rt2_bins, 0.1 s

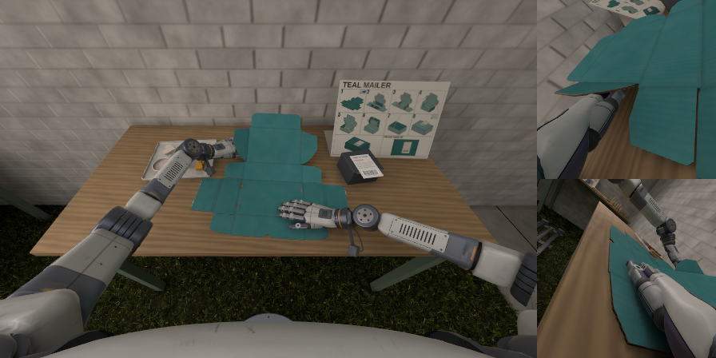R 437 -121 727, 13 34 -93, 29 89 37, 32, tips 56 105 73, 26 147 93, 2 157 97, -19 147 94, -40 123 85. L 733 152 770, 32 -17 -93, -53 78 -33, 28, tips 52 -104 76, 26 -141 101, 5 -153 102, -18 -145 97, -40 -123 85. Base. Head 0 50. Camera 124 1 1365, 65 0 -76, 0 -100 0

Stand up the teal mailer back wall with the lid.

0 128 128 128 128 128 128 210 129 127 129 128 127 129 129 127 129 128 128 128 128 128 128 129 126 131 128 130 124 180 128 128 128 128 128 128 128 128 128 128 128 128 128 128 128 128 128 128 128 128
